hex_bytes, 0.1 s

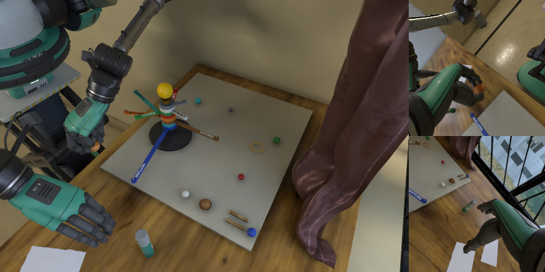R -238 488 228, 0 100 0, 97 0 -23, 96, tips 15 -12 123, 21 106 124, 4 106 125, -13 107 122, -28 104 102. L -279 496 431, 0 100 0, 74 0 67, 20, tips 15 -28 124, 24 -64 126, 6 -63 125, -10 -43 56, -22 -42 51. Base. Camera 641, 0 74 68, 100 0 0

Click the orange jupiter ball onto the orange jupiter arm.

800800800800800800000800800800800800800800800800800800800800800800800800800800800800F128008008008008008008008008008008008008008008007CD7BF8BA
